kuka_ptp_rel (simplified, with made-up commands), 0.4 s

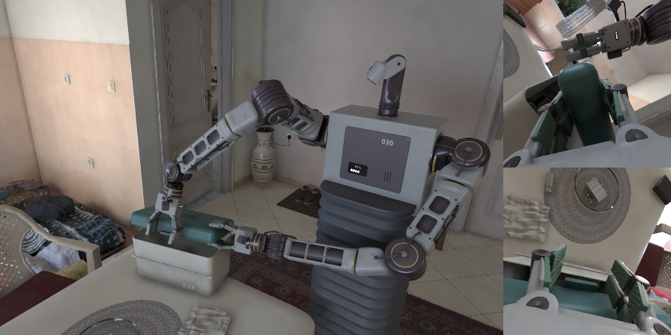R joints 119 -7 135 101 86 42 -106, 566 -535 948, 32 -6 -95, 27 -95 15, 78. L joints 44 -6 -91 73 -85 -15 25, 429 -415 936, 31 -95 0, -25 -8 97, 54. Torso joints 393. Camera 1217 333 1612, -74 -56 -36, -61 79 3

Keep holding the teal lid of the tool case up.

R: PTP_REL {A1 -0.50, A2 -1.53, A3 -0.93, A4 -2.40, A5 -2.74, A6 1.32, A7 4.93}
L: PTP_REL {A1 1.60, A2 0.22, A3 -1.12, A4 3.60, A5 13.09, A6 -1.54, A7 -20.80}
L: GRIP(43.7)
